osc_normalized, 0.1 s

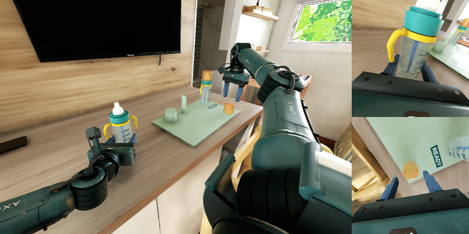R 313 -741 94, 1 0 -100, 95 -31 1, 65. L 471 -238 48, 67 -73 -16, -74 -68 0, 55. Base. Head -49 29. Camera 89 -68 336, 58 -66 -48, -75 -66 0

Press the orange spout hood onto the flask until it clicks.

[0.000, 0.001, -0.076, 0.000, 0.000, 0.000, -0.19, 0.000, 0.000, 0.000, 0.000, 0.000, 0.000, 0.25, 0.000, 0.000, 0.000, 0.000, 0.000]
